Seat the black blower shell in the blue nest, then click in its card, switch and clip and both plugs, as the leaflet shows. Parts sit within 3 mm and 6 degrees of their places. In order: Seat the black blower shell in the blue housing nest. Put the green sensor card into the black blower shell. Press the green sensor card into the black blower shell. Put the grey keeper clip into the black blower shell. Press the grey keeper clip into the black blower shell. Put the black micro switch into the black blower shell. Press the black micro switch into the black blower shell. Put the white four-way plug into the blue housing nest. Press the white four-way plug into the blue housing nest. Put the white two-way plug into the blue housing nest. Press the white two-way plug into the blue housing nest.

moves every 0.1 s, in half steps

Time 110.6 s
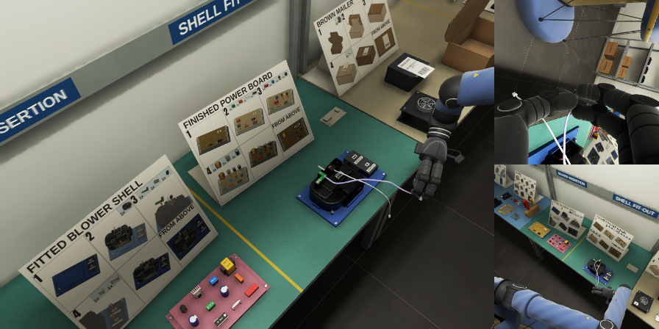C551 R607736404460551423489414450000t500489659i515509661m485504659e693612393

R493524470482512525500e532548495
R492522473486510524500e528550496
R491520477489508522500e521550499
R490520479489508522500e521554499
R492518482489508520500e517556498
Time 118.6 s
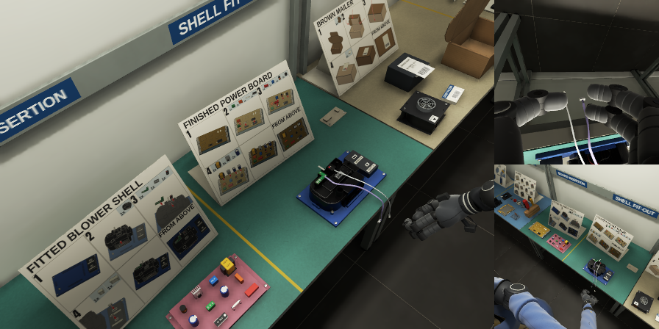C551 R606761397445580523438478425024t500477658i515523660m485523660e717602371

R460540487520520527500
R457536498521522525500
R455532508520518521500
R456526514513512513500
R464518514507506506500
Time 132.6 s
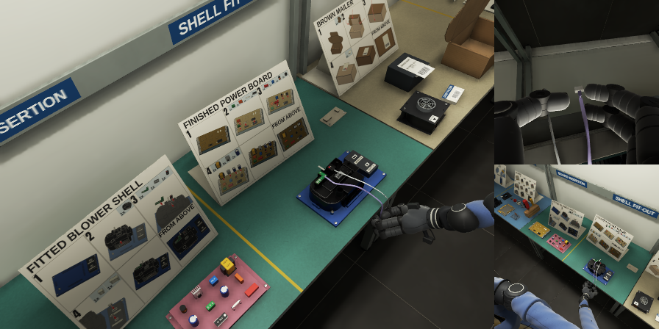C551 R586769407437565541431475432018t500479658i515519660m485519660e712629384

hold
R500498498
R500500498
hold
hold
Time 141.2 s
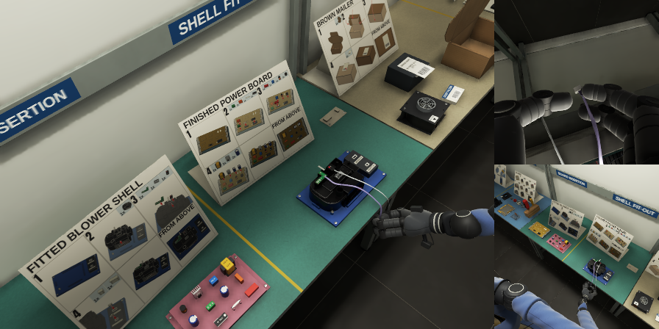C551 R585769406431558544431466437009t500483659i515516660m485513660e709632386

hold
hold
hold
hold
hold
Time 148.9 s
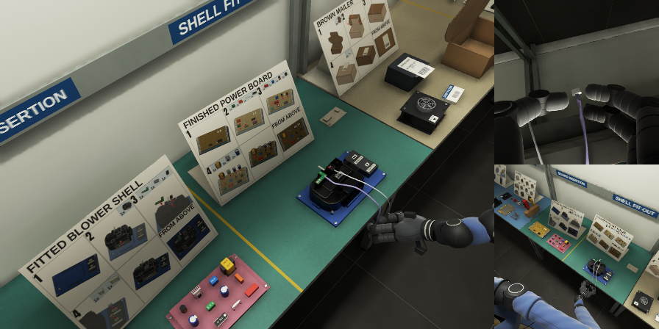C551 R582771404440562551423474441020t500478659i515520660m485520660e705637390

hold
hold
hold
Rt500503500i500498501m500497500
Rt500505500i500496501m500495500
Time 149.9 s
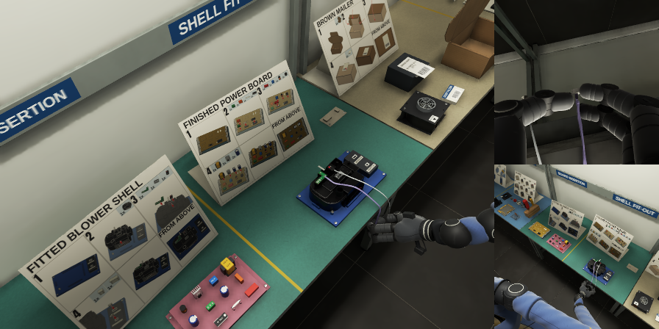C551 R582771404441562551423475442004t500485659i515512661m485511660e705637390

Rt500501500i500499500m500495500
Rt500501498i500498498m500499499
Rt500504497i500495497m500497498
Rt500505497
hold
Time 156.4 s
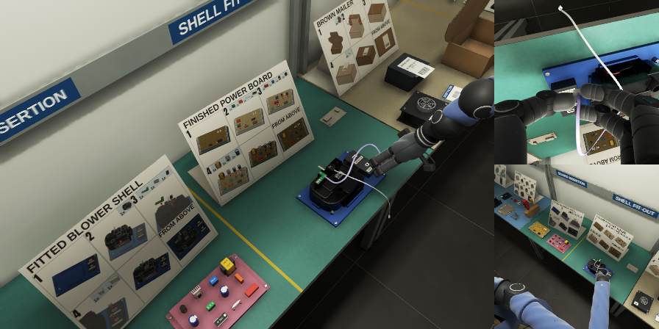C551 R583729431459589520419475447002t500487658i515514661m485508659e712606377

R454492567
R452494567
R453496563
R459504554
R468514542
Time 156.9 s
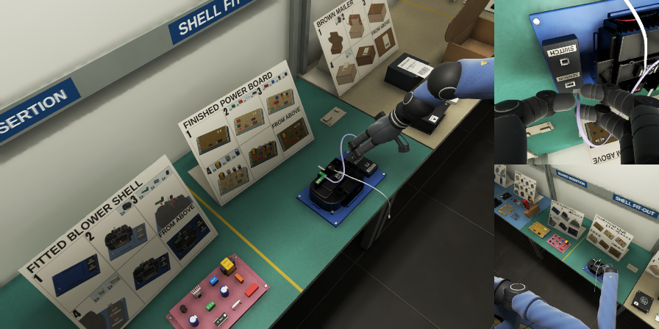C551 R571730448459589520419475447002t500487658i515514661m485508659e702617389

R482520525
R492520508
R500512498
hold
R501498496
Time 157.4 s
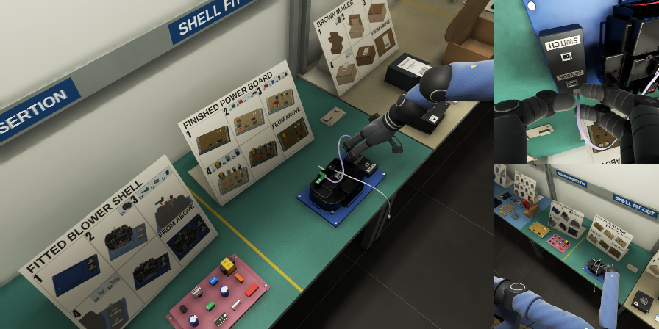C551 R570734450459589520419475447002t500487658i515514661m485508659e699620391

hold
hold
hold
R502498502489492495500
R500500508478484491500
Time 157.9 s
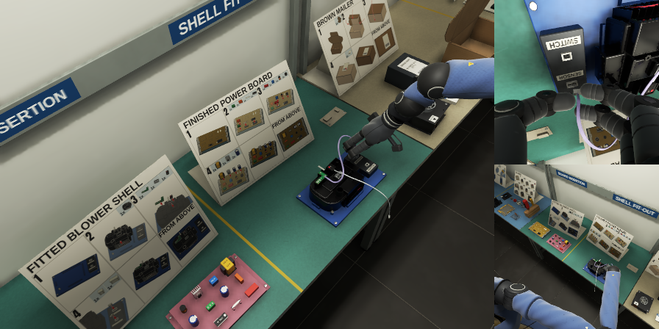C551 R570734450461591514420474445002t500487658i515514661m485508659e698621392

R499502512478484489500
R501504506481488492500
R502500500
R500496498497498497500
hold
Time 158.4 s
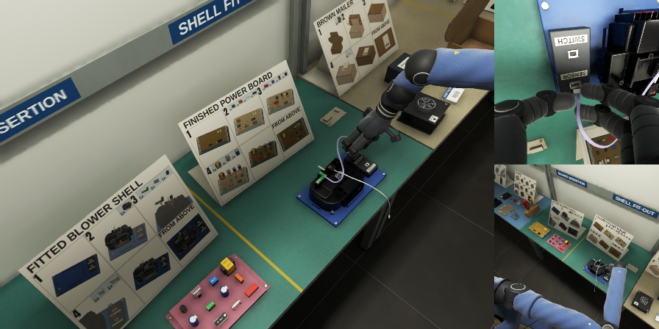C551 R570735452464593502423472443002t500487658i515514661m485508659e692628397

hold
R501504496
R503510495
R501510496502502500500
R500508498
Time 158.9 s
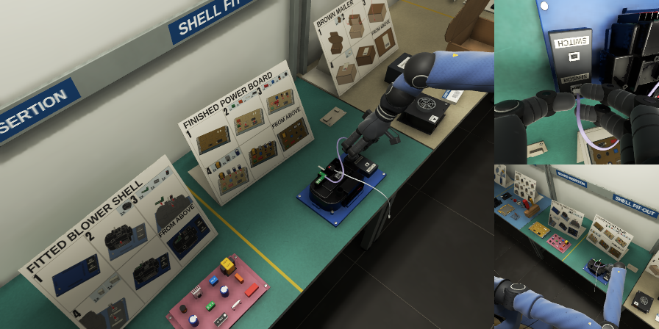C551 R570738452465594502423472443002t500487658i515514661m485508659e692628397

R499508496
R499506496
hold
hold
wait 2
R500498498
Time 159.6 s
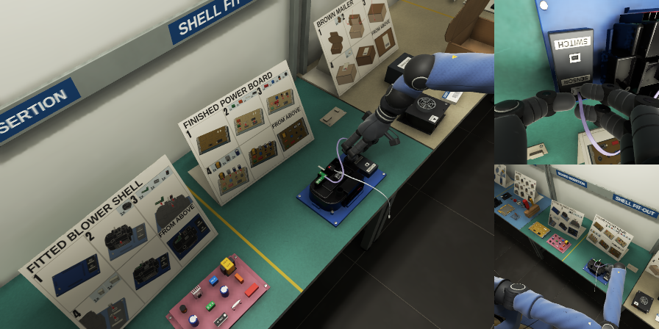C551 R570739452465593502423472443002t500487658i515514662m485508659e692628397

hold
hold
Rt500502500i500497499
Rt500499500i500501500
Rt500498500i500502500m500502500
Rt500497500i500503500m500503500
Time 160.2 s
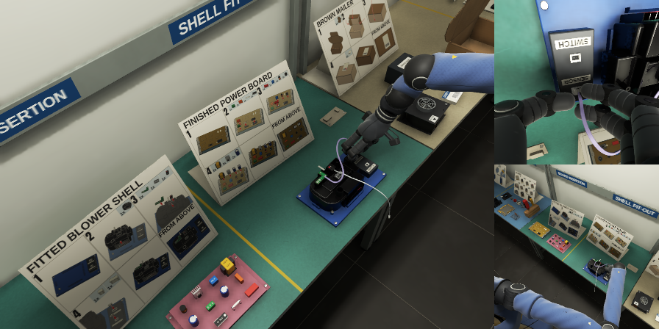C551 R570739452465594502423472443003t500486658i515515661m485508659e692628397

Ri500504500m500504500
hold
Rt500499500
Ri500504501
hold
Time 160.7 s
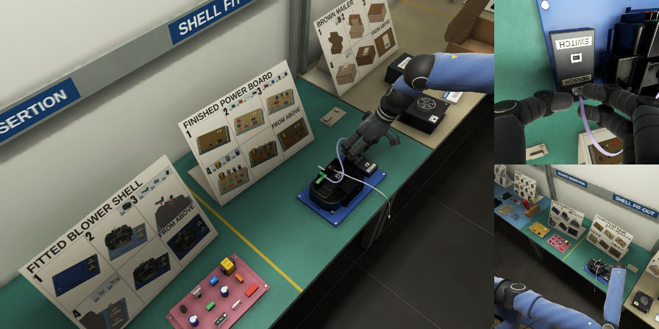C551 R570739452465594502423472443008t500484658i515516661m485512659e692628397

hold
Ri500504502
Ri500505502
hold
Ri500505502
Ri500505502
R499496496i500505502
R499492496
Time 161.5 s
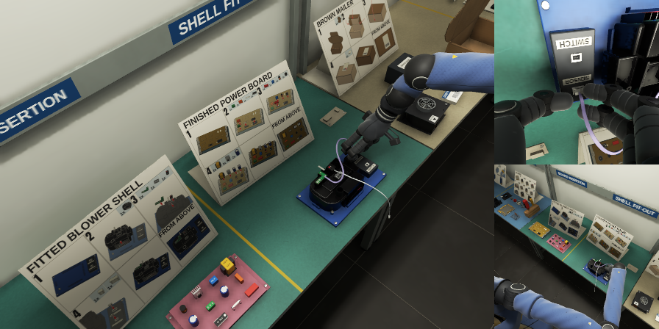C551 R570738452465594502423472443009t500484658i515518661m485512659e692628397

R498490498i500505502
hold
R500496498i500498499m500502500
Ri500495498m500503501
Ri500494498
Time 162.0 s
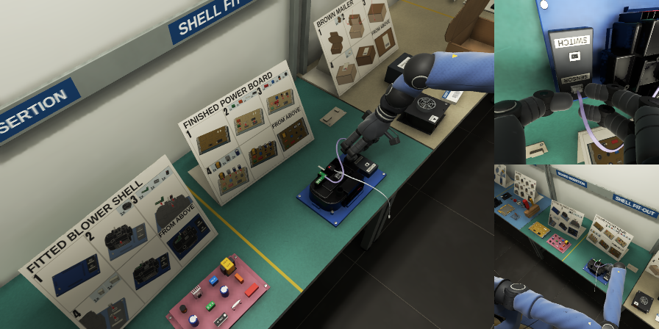C551 R570738452465594502423472443011t500484658i515520662m485513659e692628397

R502496500496498499500t500491500i500504498m500510500
R502498502493494496500t500490500i500507499m500510500
R501500504489492493500t500492500
R501500504487494493500
R503500505488494491500
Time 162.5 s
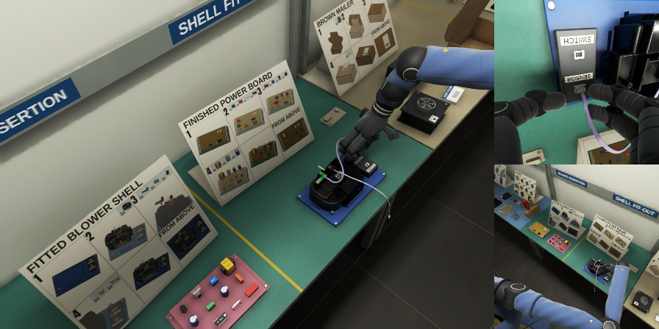C551 R570739453469595493424470442028t500474658i515524660m485524660e688633400

R505498503488494491500
R504498501491494494500
hold
hold
hold
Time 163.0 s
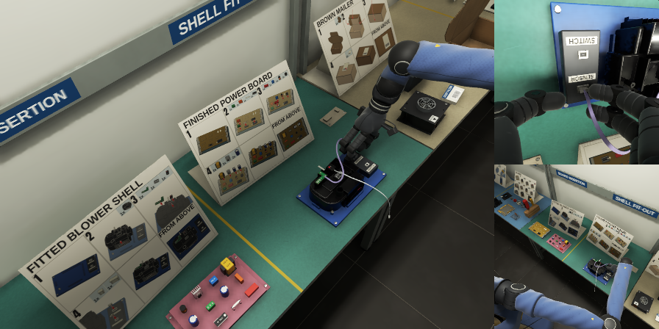C551 R571739453472595487425470441028t500474658i515525660m485524660e683639403

hold
R504500501
R507502504498502500500
R508506502
R508508502
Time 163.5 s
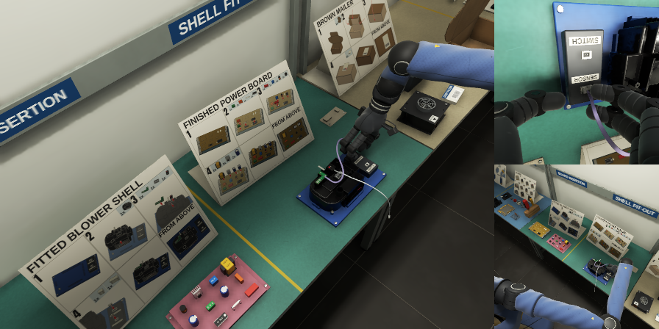C551 R572740454472595486425470442029t500474658i515527661m485524660e683640403

R508510502
R507512504i500496499
R507516504i500494499
R507518504i500491499
R507516504502500498500i500489499
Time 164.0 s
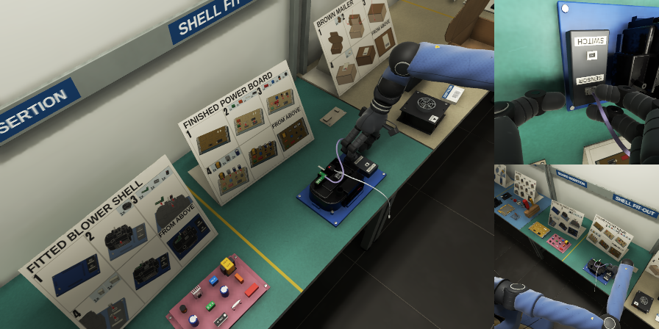C551 R573741455472595486425469442032t500474658i515533660m485524660e683640403

Ri500486499
Ri500485499
R504512501i500483499
R502502500i500481499
R501492496i500480499
R494488490i500480497
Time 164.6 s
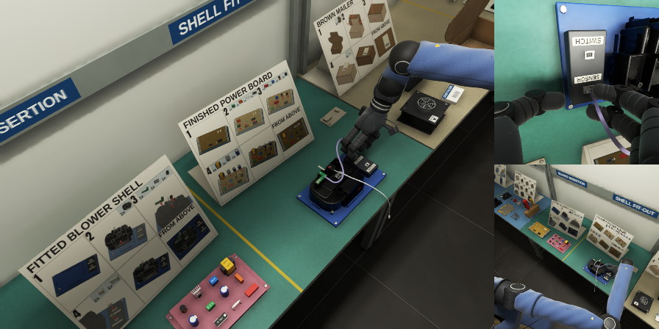C551 R572740454472595486425469442030t500474658i515528662m485524660e683640403

R491488488i500481495
R494492490i500483494
hold
R505494497i500490494
Ri500492494
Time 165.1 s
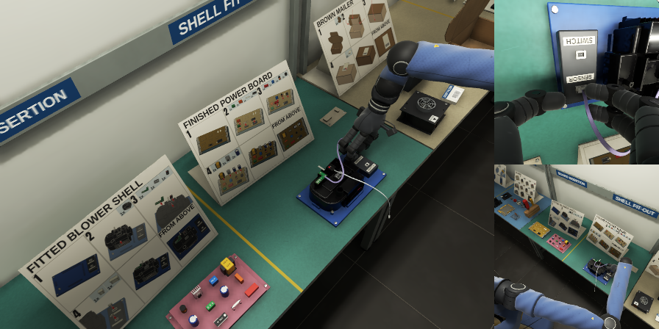C551 R570739453473595487425470442026t500474659i515520662m485524660e683640403

Ri500493494
Ri500494494
R504496499i500494494
R506502501i500495495
R507506504i500495495
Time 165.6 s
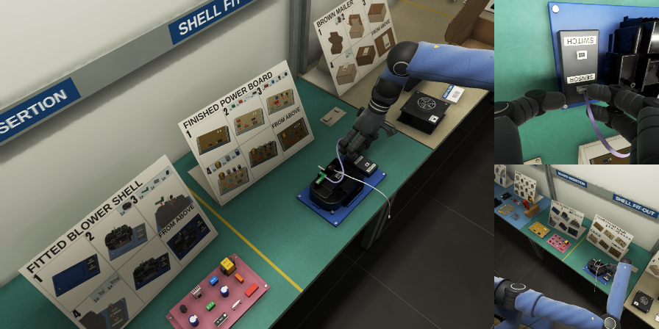C551 R571739453473595487425470442027t500474658i515522660m485524660e683640403

R509508504i500495496
R509510504i500494496
R511512507i500493497
R513514507
R512518509i500490498
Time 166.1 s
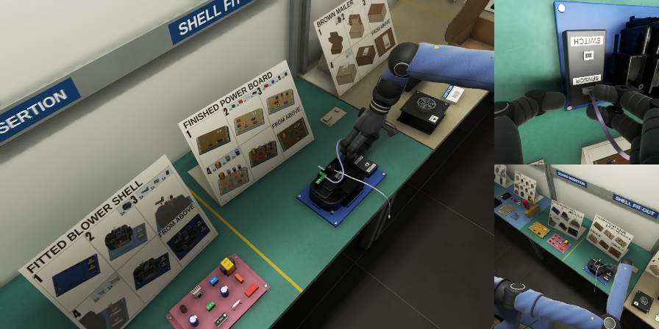C551 R572741454472595486425470442030t500474658i515529658m485524660e683640403

R512518509i500488498
R509516506i500485498
Ri500482498
Ri500480498
Ri500479498
Ri500477498
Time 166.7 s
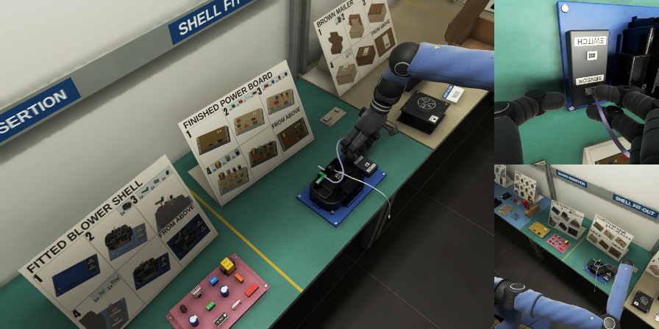C551 R572741455472595485425469442032t500474658i515532659m485524660e683640403

Ri500476497
R505514503i500475497
R504504501i500474496
R500494498i500474495
R495490493i500475493
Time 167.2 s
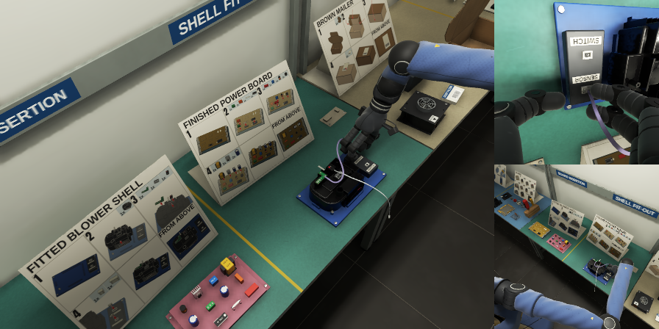C551 R572740454472595485425469442029t500474658i515527663m485524660e683640403

R494488490i500476491
R497492493
R503494497i500484490
Ri500486490
R506494499i500487490
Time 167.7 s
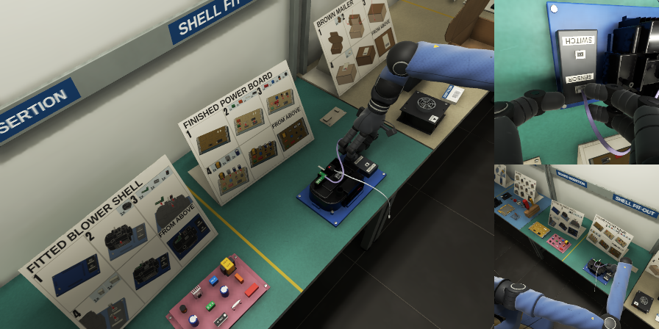C551 R570739453473595487425470442026t500473659i515519662m485524660e683640403

R511490496i500489490
R524474487502498500500t500502500i500490490
R541460474i500490490
R554454453503494503500t500501500i500507502e556432463
R560458436505490505500i500513506e569422450
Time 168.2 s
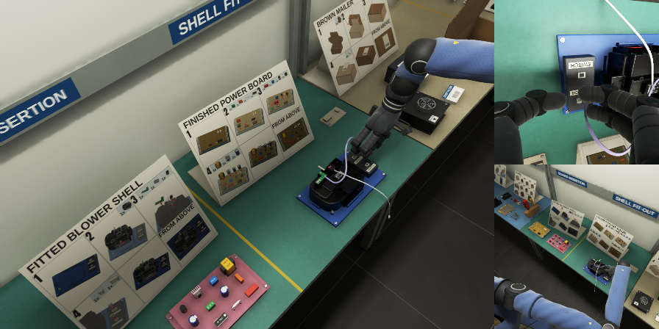C551 R578733448473595488426471440021t500475659i515511653m485524660e691629398

R564470424507488506500t500499500i500513507
R564484416505488505500
R563496414505488507500i500504502
R563500412505490507500
R564500410505490507500
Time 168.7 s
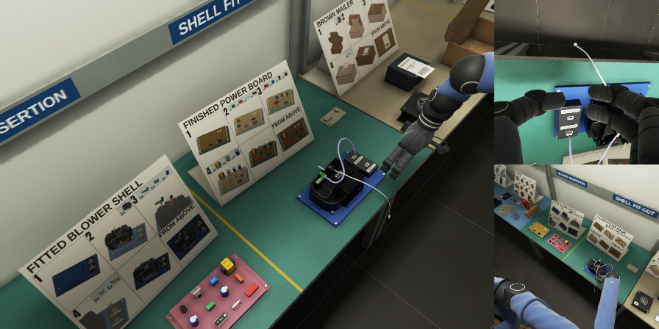C551 R596730425469595491434472430028t500474659i515524660m485524660e709609381

R563504412505488507500
R564518418504486509500e554466434
R561538432506486510500e543480446
R549566456506488508500e524500475
R532586479505490505500e507524506
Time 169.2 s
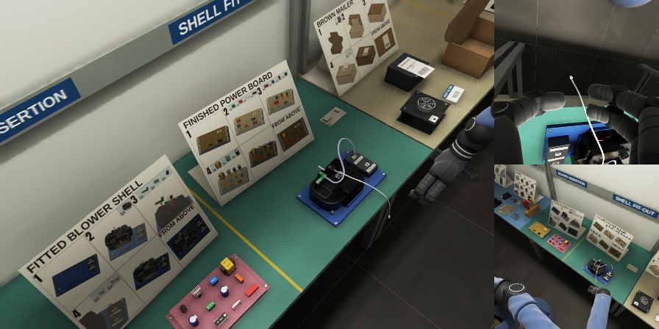C551 R610738409464593493444472422028t500474659i515524660m485524660e721600366

R510598492503492505500
R490598498
R472592498
R461578499
R464560498
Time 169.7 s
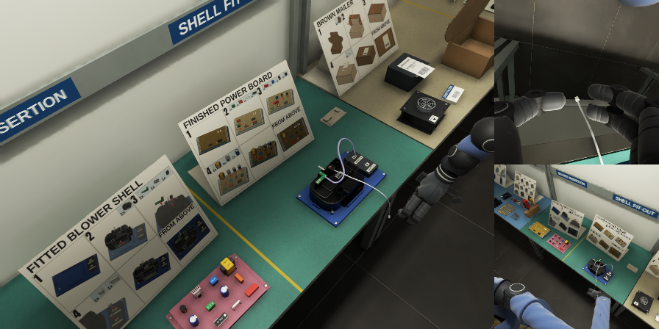C551 R606765409462592492447472420028t500474659i515524660m485524660e715612378

R476542499502500500500
R490518498
R497502495
hold
R500496498
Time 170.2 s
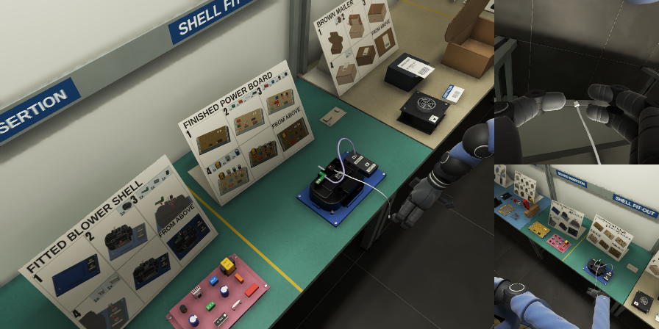C551 R603769408462592493447472420028t500474659i515524660m485524660e711616382

hold
hold
R500498500
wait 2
R489504502505494507500t500503500i500498500m500499500
R476512505509488512500i500499500
R470516507511488515500t500506498i500496499m500496499
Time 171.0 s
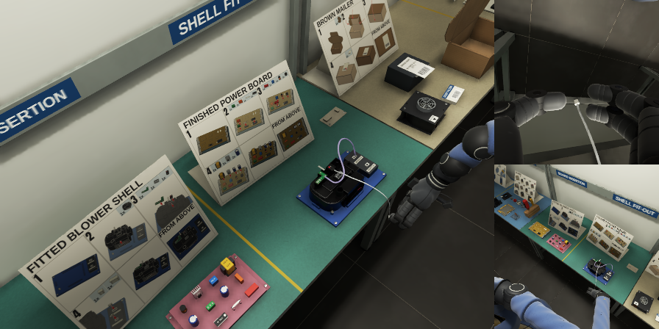C551 R602770409459591494451472418026t500475659i515523660m485524660e711617382

R472514508511490515500t500500499i500499500m500499500
R475506509508494510500t500504498i500496499m500496499
R482500506503496505500t500501501i500498500m500498500e496520507
R487494505t500502499i500497499m500498499
R489494504t500500502i500499501m500499501
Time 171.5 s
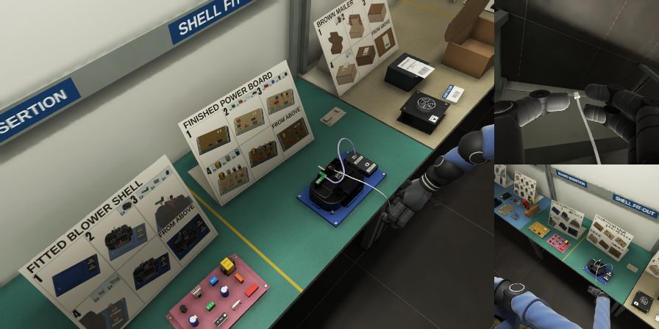C551 R595773412452588496459473413018t500479658i515520659m485520659e710621384

R494496501t500502499i500498499m500498499
Rt500499501i500501501m500501501
Rm500500501
Rt500499501i500501501
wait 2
R502496498t500501500i500499500m500499500
R503494497t500504499i500497499m500497499
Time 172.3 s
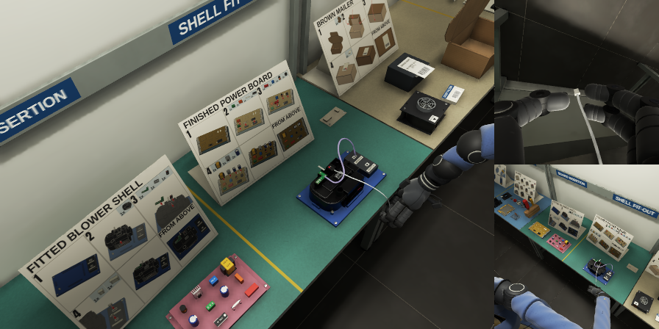C551 R594772412452588496459473413017t500480658i515519660m485519660e709621384

Rt500502499i500499499m500499499
Rt500504499i500497499m500497499
Rt500499500i500499500m500499500
Rt500502499i500498499m500498499
Rt500498501i500501501m500501501
Rt500499501
Rt500503501i500497501m500497501
Rt500505500i500495500m500495500
Rt500505500i500495500m500495500
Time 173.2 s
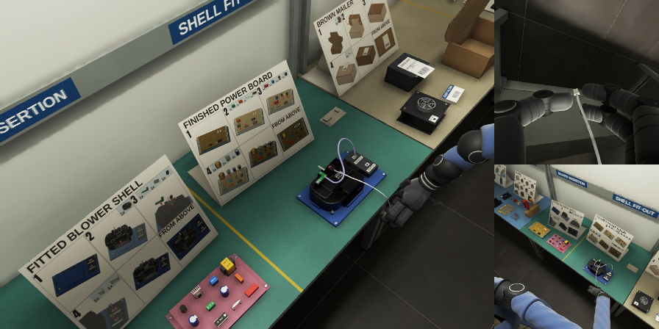C551 R594772412452588496459473413008t500484658i515515660m485515660e710621384

Rt500504500i500495500m500495500
Rt500503500i500495500m500495500
Rt500503500i500495500m500495500
Rt500501500i500499500m500496500
Rt500500499i500499499m500500499
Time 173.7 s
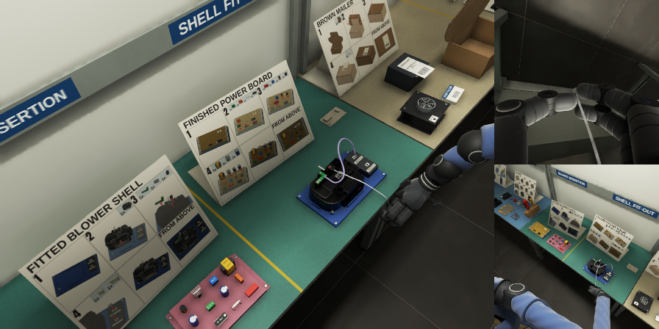C551 R594772412452588496459473413000t500488659i515509661m485508660e710621384

Rt500502498i500499498m500500499
hold
Rt500503498i500497499m500498499
Rt500503499
hold
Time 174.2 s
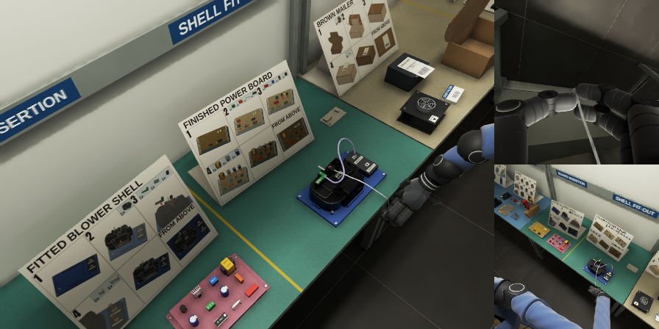C551 R594772412452588496459473413000t500489658i515509659m485507659e710621384

hold
hold
Rt500502498i500498499m500501500
Rt500498499i500502500m500505501
Rt500493500i500507500m500509501
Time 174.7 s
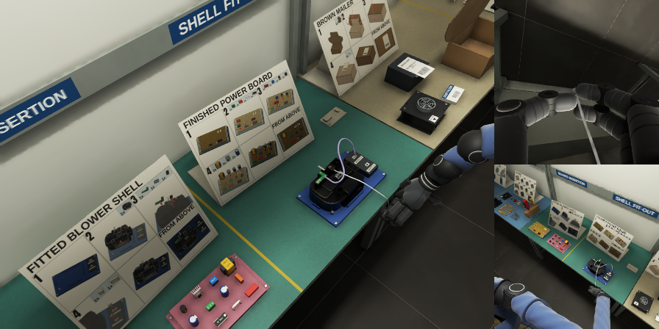C551 R594772412452588496459473413000t500489658i515509659m485508659e710621384

Rt500492501i500509501m500510501
Rt500494501
hold
hold
hold
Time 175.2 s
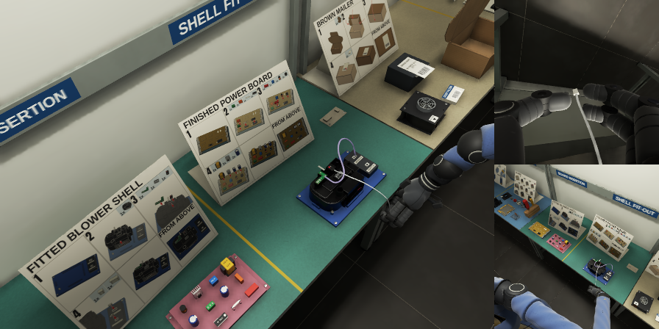C551 R594772412452588496459473413014t500481659i515517660m485517660e710621384

hold
hold
R500496498502500500500
R500496498506500499500
R500496498509498498500
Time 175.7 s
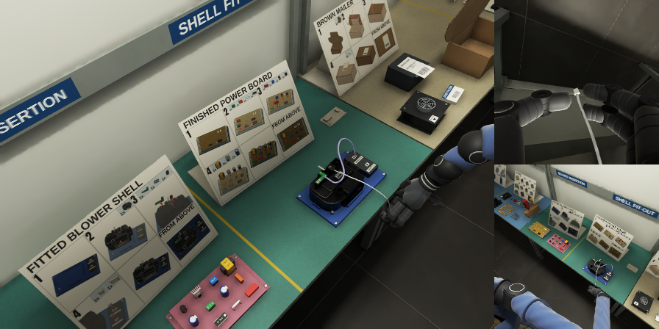C551 R594772412452588497459474412014t500481659i515518660m485518660e710621384

R500496498509498498500
R500496498506498499500
hold
hold
hold
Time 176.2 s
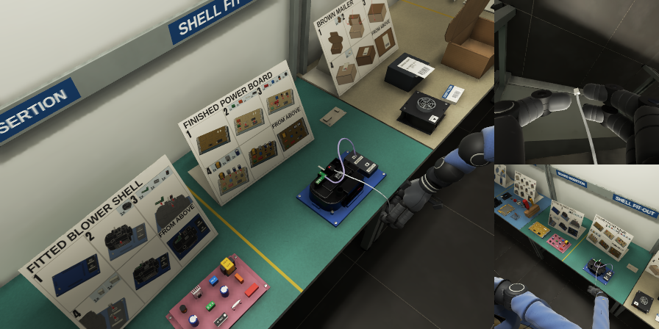C551 R594772412453588500460479411014t500481659i515518660m485518660e710620384

hold
hold
R500498500489502504500
R500500502478502507500
R500500502482500506500
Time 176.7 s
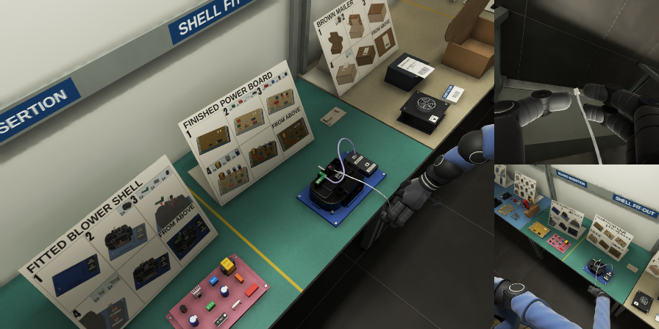C551 R594772412451587494460471413014t500481659i515518660m485518660e709621384

hold
R499496496498500500500
hold
hold
R500498498
hold
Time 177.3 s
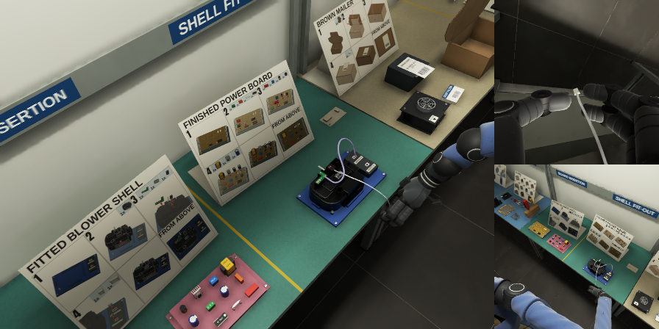C551 R594772412450586491460468414014t500481659i515518660m485518660e709622385

hold
Rt500506500i500495500m500495500
R500498498
Rt500506500i500495500m500495500
Rt500504500i500494500m500495500
Rt500503500i500495500m500495500
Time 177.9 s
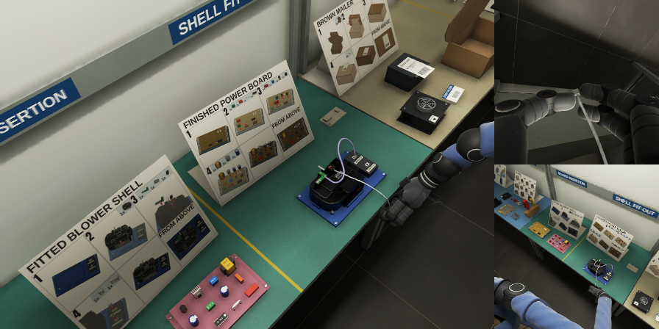C551 R594773412450586491460468414003t500487659i515513660m485513660e709622385

Rt500504500i500495500m500495500
Rt500500499i500499499m500500499
Rt500501498i500498498m500500499
Rt500502497i500497497m500500499
Rt500502498i500498498
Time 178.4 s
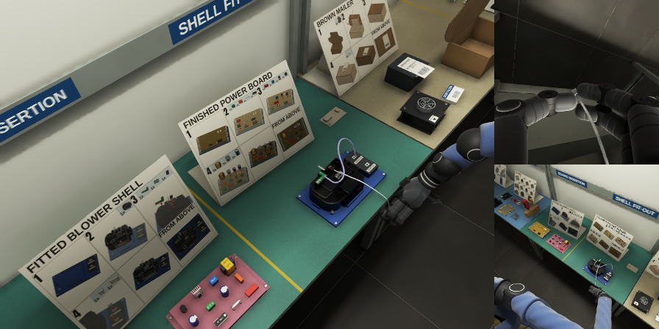C551 R594773412450586491460468414000t500489658i515509660m485509659e709622385

Rt500503499i500497499m500498500
hold
Ri500497499
hold
Rt500501500i500498499
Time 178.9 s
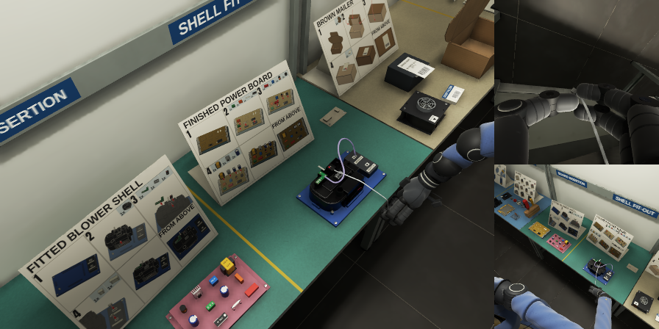C551 R594773412450586491460468414000t500491657i515509660m485507659e709622385

Rt500500501
hold
Rt500499500i500499499m500501500
Rt500496500i500503499m500505500
Rt500492501i500507500m500509501
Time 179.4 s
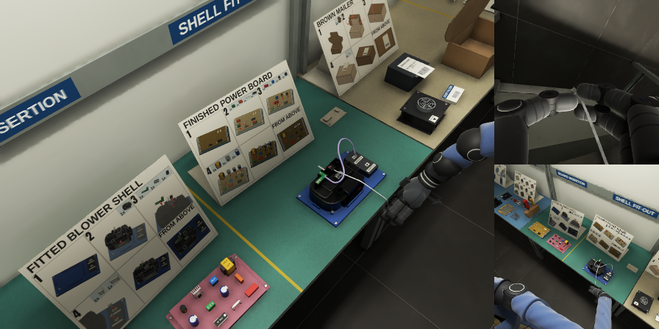C551 R594773412450586491460468414000t500489658i515509660m485508659e709622385

Rt500492501i500508500m500509501
hold
hold
hold
hold
